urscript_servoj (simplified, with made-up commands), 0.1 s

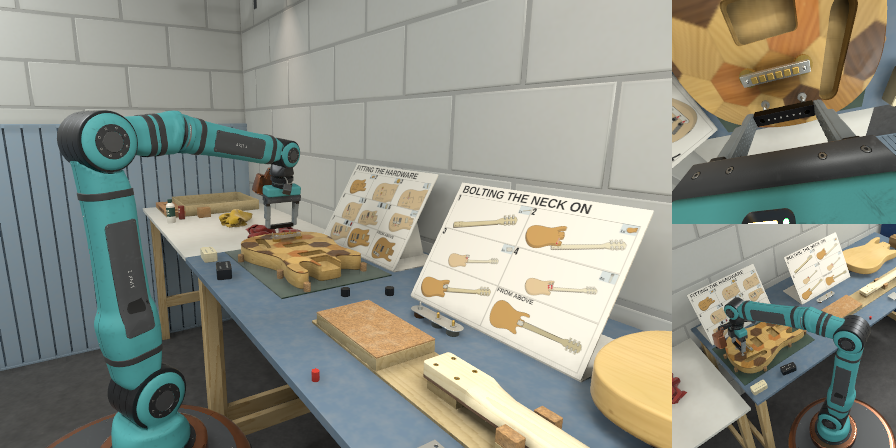R joints -14 -9 109 7 77 -68, 550 155 98, 2 13 -99, -99 16 0, 80. Camera -194 -1032 405, 62 76 -22, 77 -63 0
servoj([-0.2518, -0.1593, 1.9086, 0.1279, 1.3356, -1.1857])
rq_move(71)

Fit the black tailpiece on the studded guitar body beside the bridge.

servoj([-0.2502, -0.1581, 1.9114, 0.1283, 1.3318, -1.1878])
rq_move(94)
